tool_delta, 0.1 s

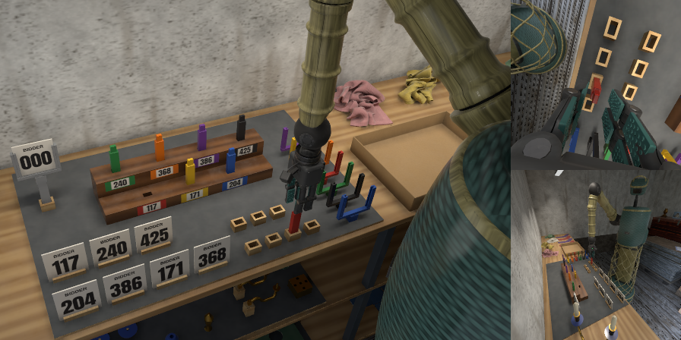R 191 970 993, 0 100 1, -46 -1 89, 32. Base. Camera 1121, 5 66 75, 100 -8 0

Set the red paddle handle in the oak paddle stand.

R501500509499499501500 B500500500
